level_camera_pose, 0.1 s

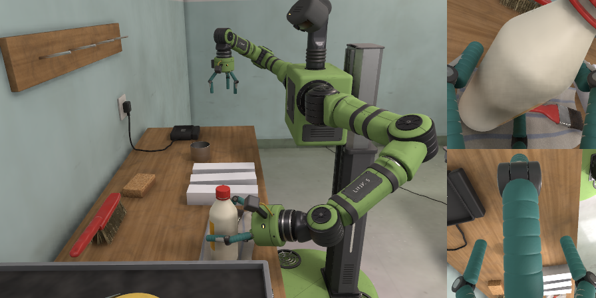R -3 334 1524, 0 100 0, 96 0 29, 102. L -24 444 676, -91 21 36, 1 -85 53, 85. Camera 519, -1 36 93, 100 3 0
R499584631500600500596500529102 L494611419409521536501415553085

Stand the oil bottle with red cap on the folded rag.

L495611419409521536501415553100
